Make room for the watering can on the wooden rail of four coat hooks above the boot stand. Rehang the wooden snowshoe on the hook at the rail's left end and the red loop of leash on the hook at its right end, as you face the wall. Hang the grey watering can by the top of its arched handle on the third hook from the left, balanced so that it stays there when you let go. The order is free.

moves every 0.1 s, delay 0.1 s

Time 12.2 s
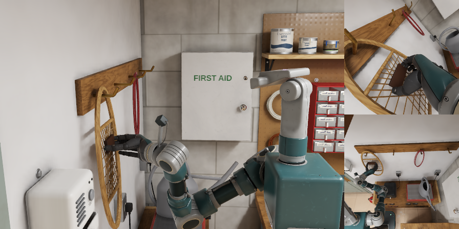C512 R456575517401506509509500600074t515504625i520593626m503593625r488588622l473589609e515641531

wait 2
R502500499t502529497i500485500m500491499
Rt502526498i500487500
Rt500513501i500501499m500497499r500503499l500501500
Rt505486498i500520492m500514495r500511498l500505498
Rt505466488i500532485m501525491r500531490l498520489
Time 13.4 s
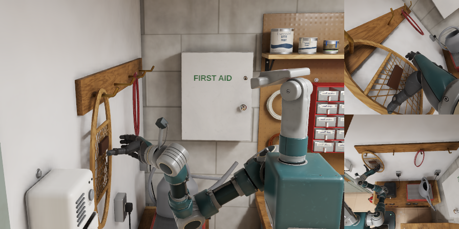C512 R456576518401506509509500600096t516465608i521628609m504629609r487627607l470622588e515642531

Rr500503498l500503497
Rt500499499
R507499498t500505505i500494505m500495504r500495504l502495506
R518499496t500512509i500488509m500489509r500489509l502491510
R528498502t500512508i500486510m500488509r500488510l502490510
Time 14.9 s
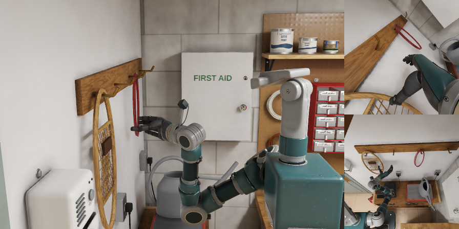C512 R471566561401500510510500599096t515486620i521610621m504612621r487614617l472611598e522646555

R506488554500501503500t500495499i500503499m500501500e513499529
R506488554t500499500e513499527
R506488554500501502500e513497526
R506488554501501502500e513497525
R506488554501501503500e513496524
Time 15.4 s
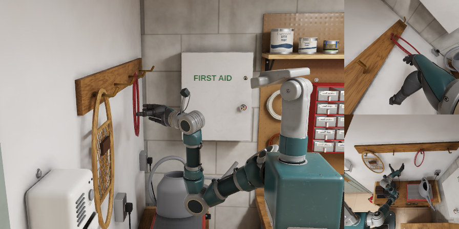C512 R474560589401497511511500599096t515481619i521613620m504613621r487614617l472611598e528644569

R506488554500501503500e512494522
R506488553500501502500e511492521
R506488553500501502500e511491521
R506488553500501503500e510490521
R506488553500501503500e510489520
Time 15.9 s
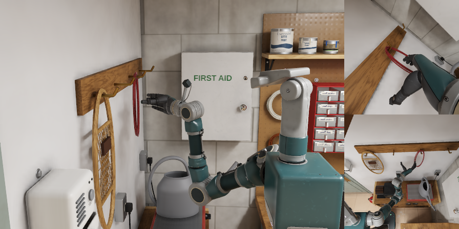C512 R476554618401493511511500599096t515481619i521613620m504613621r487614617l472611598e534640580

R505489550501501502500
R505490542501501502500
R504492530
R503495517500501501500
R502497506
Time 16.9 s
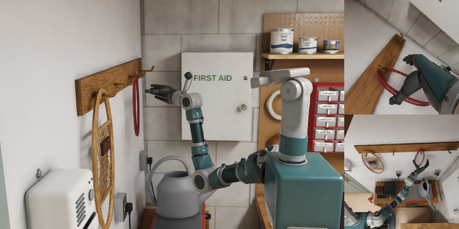C512 R477549641401489512512500599096t515481619i521613620m504613621r487614617l472611598e537634587

hold
hold
hold
hold
hold
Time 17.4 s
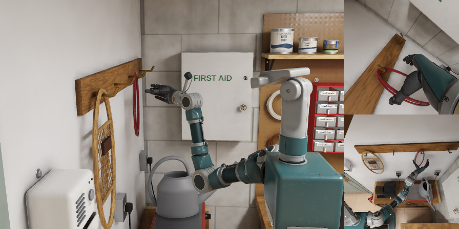C512 R477549641401490512513500599096t515481619i521613620m504613621r487614617l472611598e536634587

hold
hold
hold
hold
hold
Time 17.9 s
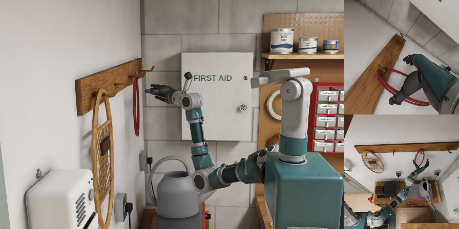C512 R477549641401490512513500599096t515481619i521613620m504613621r487614617l472611598e536634587

hold
hold
hold
hold
hold
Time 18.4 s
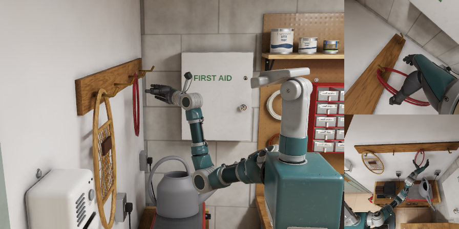C512 R477549641401490512513500599096t515481619i521613620m504613621r487614617l472611598e536634587

hold
hold
hold
hold
hold
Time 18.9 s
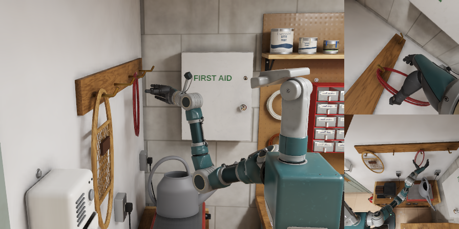C512 R477549641401490512513500599096t515481619i521613620m504613621r487614617l472611598e536634587

hold
hold
hold
hold
hold
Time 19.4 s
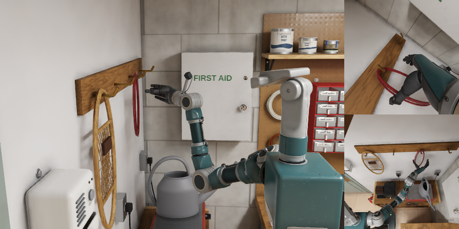C512 R477549641401490512513500599096t515481619i521613620m504613621r487614617l472611598e536634587

hold
hold
hold
R493500499
R484501501
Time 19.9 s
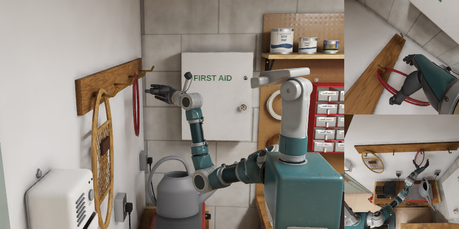C512 R477549641401489512513500599096t515481619i521613620m504613621r487614617l472611598e536634586

R476502502
R475502502e494496497
R477501501e494495498
R481500501e494495498
R484499500
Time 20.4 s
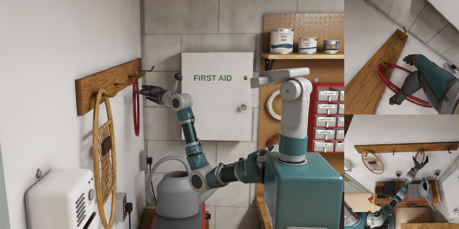C512 R465550643401490512512500599096t515481619i521613620m504613621r487614617l472611598e532632585

R486499499
R492499498
hold
hold
hold
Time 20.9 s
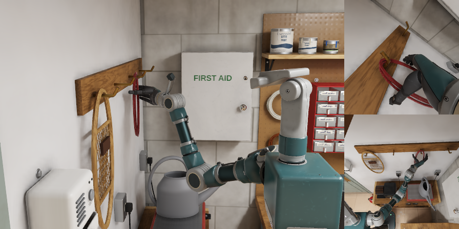C512 R460550643401490512513500599096t515481619i521613620m504613621r487614617l472611598e531630583

hold
hold
hold
R501499498t500502501i500497502m500499501r500500501l500498502
Rt500508504i500491504m500493504r500494504l500493505
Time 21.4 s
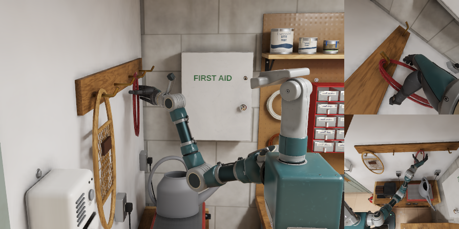C512 R460550643401490512513500599096t515481619i521613620m504613621r487614617l472611598e531630583

Rt500512505i500486505m500488504r500488504l501490506
Rt500511504i500487503m500488502r500487503l501490506
Rt500510502m500489501r500490501l500493504
Rt500496499i500499500m500488500r500489500l500504497
Rt499499500i500498501m500500501r500499500l501500500
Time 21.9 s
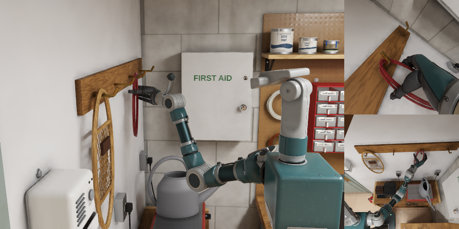C512 R460550643401490512513500599091t516491624i521598625m504597625r487599622l472601604e530630583

Rt499515503i500491502m500501500r500497501l500498501
Rt500532504i500483502m500497500r500495501
Rt500535503i500481501m500493500
Rt500532502i500478500m500490499r501493501l501499501
R503491499t499533502i500476499m500491499r501492501l501498501
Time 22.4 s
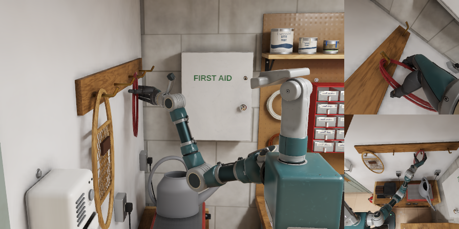C512 R460550643401490512513500599084t517495625i521595626m504593626r487599622l472601604e530630583

R506481499l501496502
R508474498i499479500m500493500r501492501l500496502
R507474497
R504481497
hold
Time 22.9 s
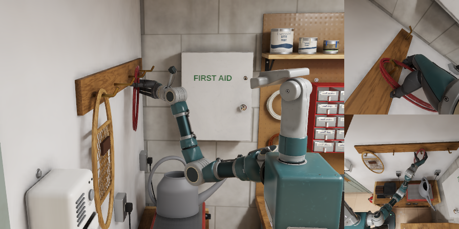C512 R462541643401489512513500599083t517494624i520592625m504591625r487597622l472599605e528622585

Rt498535502i500481500m500495499l501497501
R502499498
R503499498
R511498497t497535502m500495500l501504498
R522498496e510505507
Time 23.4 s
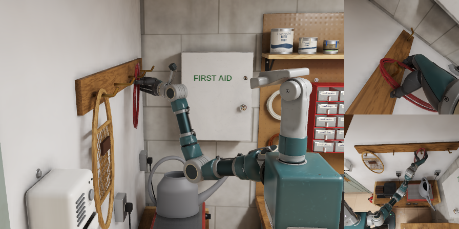C512 R462540643401490512513500599083t516494624i521592625m504591625r487597622l472600605e528623585

R538498495e515509510
R548498496t500534502m500494500l499499501e518510512
R546498509500501499500
R535498526501503498500
R522499542501504498500
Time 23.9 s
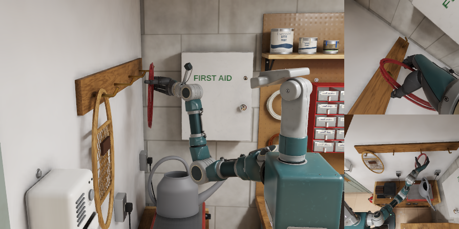C512 R481540645401490514514500599083t514494624i521592625m504591625r487598622l472602604e536625592

R512499550501504498500
R508498553501504498500
R508498552501505498500t501533502i500480500r500492501e515481517
R508498552501505498500
R508498552501505498500
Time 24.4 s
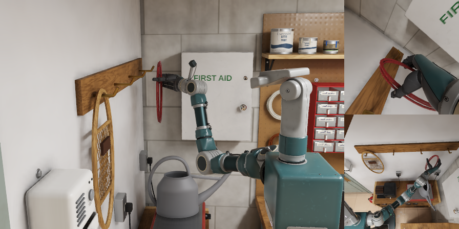C512 R487540672402494521521497598083t515494624i521592625m504591625r487598622l472602604e543616600

R507498552501505498500
R506497551502505498500
R499497547502505499500
R490497540501504499500t501532502
R477498525500503499500
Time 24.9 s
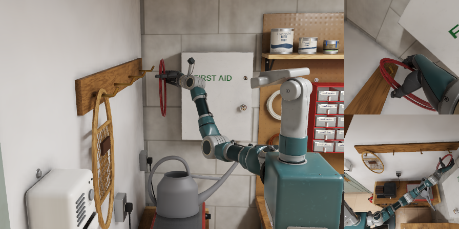C512 R488540699404496528528495596082t515494624i521592625m504591625r487598622l472602604e546599604

R467499511
R465502500
R471506497501501500500
R481512498
R488517498
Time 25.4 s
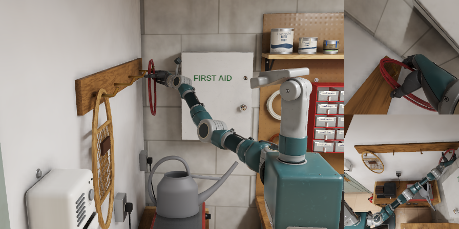C512 R472542705404497529529494595082t516494624i521592625m504591625r487598622l472602604e542587601

R492518498
R493517497
R496511496
R499504495
hold
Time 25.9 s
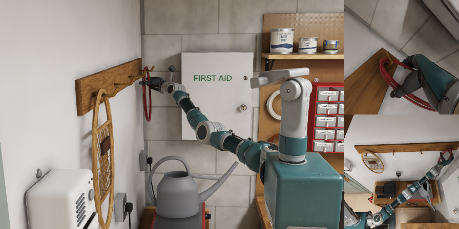C512 R468550706405497530530494595082t516494624i521592625m504591625r487598622l472602604e540590601

hold
R503500496
Rt501531503i499479501
Rt500519503i500488501m500496500r500495501
R503499496t500503501i500498500m500499500r500499500
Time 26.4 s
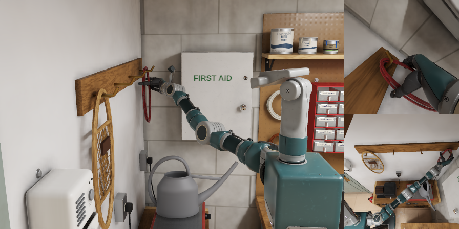C512 R468550706405497530530494595084t516493624i520593625m504591625r487598622l472602604e540590600

Rt500500499i501500500m500501500r500501500l500501500
Rt500500499i500501500m500502500r500502500l500501499
Rt500500499i500501500m500502500r500502500l500502499
Rt500499499i500502500m500503500r500503500l500504498
Rt499492497i500509500m500510500r500509499l500506496
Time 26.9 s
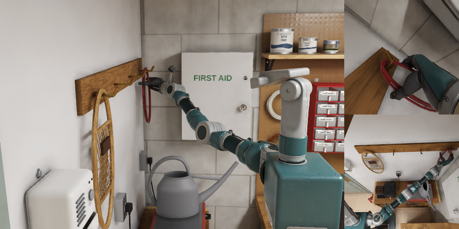C512 R468550706405497530530494595089t516491623i521595625m504594625r487601622l472603603e540590601

Rt499489496i500514498m500515499
Rr501506499
Rt500497499l499502499
R505500495t500501500i500500499
R511500493t500503502l499503498
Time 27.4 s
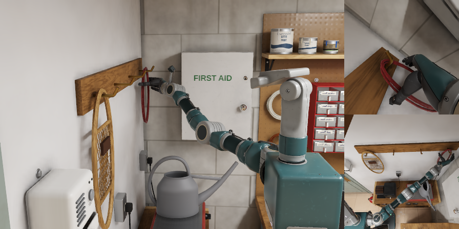C512 R468550706405497530530494595096t515481619i521608623m504609624r488610621l472605602e540590601

R519501492t500503502
R525501491t500503502i500501500
R526500490l499503498
R522500490
R516500492e509511505
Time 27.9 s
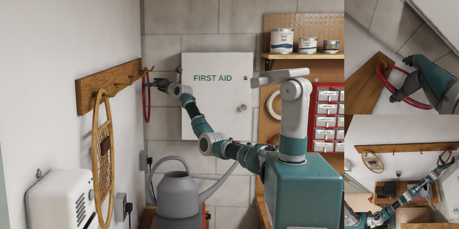C512 R478550703405497530530494595096t515485622i521609623m504609624r488610621l472606601e544604603

Re507503504
R503499497l500502499
hold
Rl500501499
Rl500499500
hold
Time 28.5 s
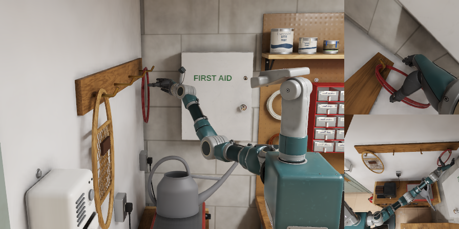C512 R480550702405497530530494595096t515485622i521609623m504609624r488610621l472608600e546606603

R503498497
hold
R502499497
hold
hold
R505508493500502499500t500502501i500498501m500498501r500497501l500499501
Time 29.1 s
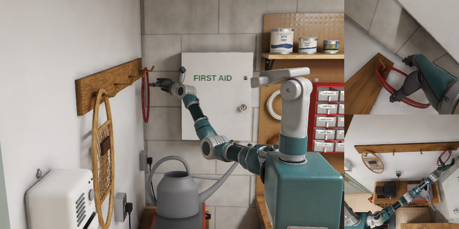C512 R480550702405497530530494595096t515485622i521609623m504609624r488610621l472607600e546606603

R510518489501505496500t500507503i500493503m500492501r500491501l500495504
R515531483502508494500t500512503i500488503m500488501r500487501l500491505
R519538479503510492500t500511501i500489501m500488500r500488500l501492504
R521544477504511491500t500509500i500490500m500488500r500488500l500495503
R522545476504511490500t500510500i500490500m500488500r500488500l500499501
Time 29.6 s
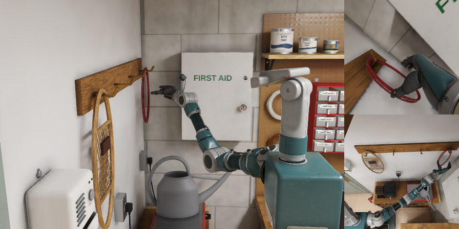C512 R486564695409505541540488591082t515498624i521595626m504595625r488595622l472598605e550627600

R521546476504512490500t500512500i500488500m500488500r500488500
R522546476504512490500t500512500i500489500m500495500r500495500l500496502
R521547476504512490500t500504500i500496500m500495500r500496500l501491503e512544475
R522546476504512490500t500503500i500498500l500489503e513541473
R521546477504512490500t500505500i500497500m500498500l500490501e512539470
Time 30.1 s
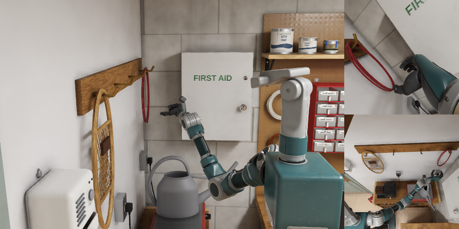C512 R497587685421516559554473580056t515511624i521581626m504582625r488582622l473590609e555650587

R521546477505512491500t500501500i500499500m500499500l500498500e511536466
R520547476505512490500t500504500i500497500m500498500l500498500e511534464
R521546476504512490500t500499500i500501500m500499500e511531463
R521546476504512490500e511528462
R520546476504512491500m500501500e512525461
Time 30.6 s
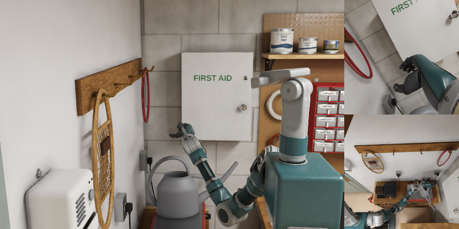C512 R508611674438523575563458565050t515514624i521579626m504579625r488581622l473583609e561668569

R520547476504512490500
R520546476504512490500
R519545478504512491500e521515472
R517541480504511492500e530511485
R514531485503508493500e530507496
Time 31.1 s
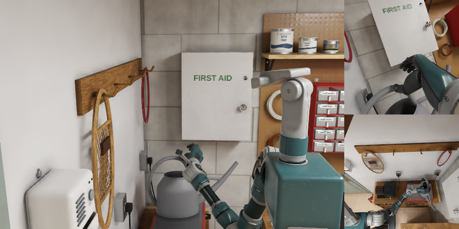C512 R518634663459525588567443547052t515513624i521580626m504580625r488581622l473583609e572677553

R510521489502505495500e523503502
R505510494e513501504
Re505500503
R500500498
hold
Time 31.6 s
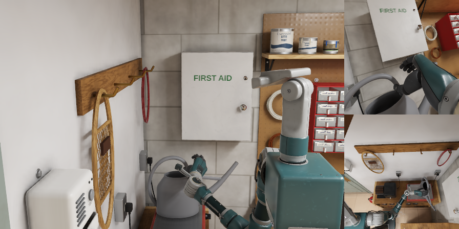C512 R521642660466525591566438542052t515513624i521580626m504580625r488581622l473583609e578678553

hold
hold
R501499499
R500499500
hold
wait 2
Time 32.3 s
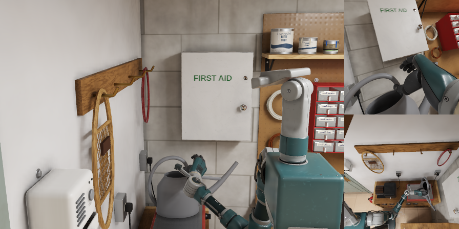C512 R521642660466525591566438542052t515513624i521580626m504580625r488581622l473583609e578678553

R496500507t500503500i500497500m500497500r500497500l500498500
R491500515t500505500i500495500m500495500r500495500l500495500
R489502521t500505500i500495500m500495500r500495500
R490504521i500498500m500499500l500496500
R493505520t501512498i500493499m500497499
R495504516t500502500i500498500m500499500
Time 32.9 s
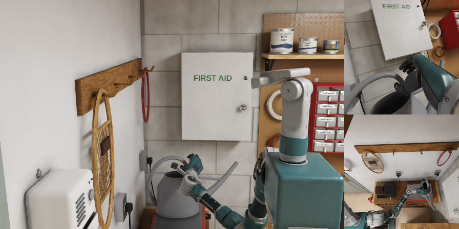C512 R516644670466525591566438542042t515519624i521575626m504575625r488575622l473577609e572674560

R498502509t500498500
Ri500502500
hold
R501499498
Rt500502500i500497500m500497500r500497500l500498500
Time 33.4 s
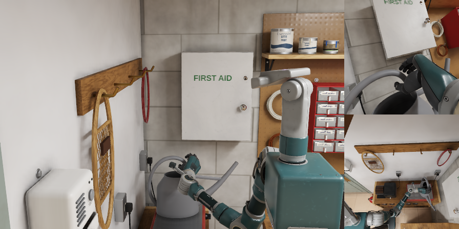C512 R515645673466525591566438542040t515519624i521573625m504574625r488575622l473577609e571673562

Rt500505500i500496500m500495500r500495500l500495500
Ri500496500m500495500r500495500
Rt500504500i500495500m500495500r500495500l500495500
Rt500503500i500496500m500495500r500495500l500495500
Rt500503500i500495500m500495500r500495500l500495500
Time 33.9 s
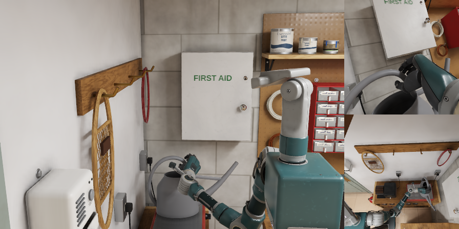C512 R515645673466525591566438542028t515525624i521567625m504568625r488568622l473571609e571673562

Rt499503500i500495500m500495500r500495500l500495500
Rt499504500i500495500m500495500r500495500l500495500
Rt500504500i500495500m500495500r500495500l500495500
Rt500504500i500495500m500495500r500495500l500495500
Rt500504500i500495500m500495500r500495500l500495500
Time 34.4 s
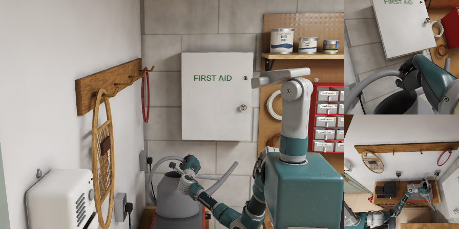C512 R515645673466525591566438542015t515530624i521560626m504560625r488560622l473562609e571673562

Rt500504500i501500500m500500499r500495500l500495500
Rt501511497i500494498m500497498r500495500l500495500
Rt502523491i499487495m500494497
Rt504532485i499481492m500490496r500494497
Rt504530486r501493497
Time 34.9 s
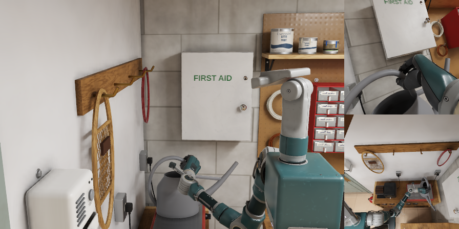C512 R515645673466525591566438542009t515534624i521558625m504558625r487556623l472555609e571673562

Ri498482492m501489496l500499500
Rr501493497
R501497499
R502490499
R503481498
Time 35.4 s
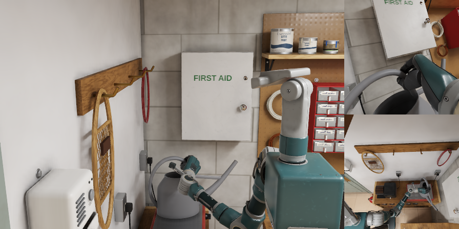C512 R515645673466525591566438542007t514535623i518557625m504557625r487555622l473554609e571673562

R503473498
R503471497
R502473498
R502478498t502527488i502482492m500492496
R501487499
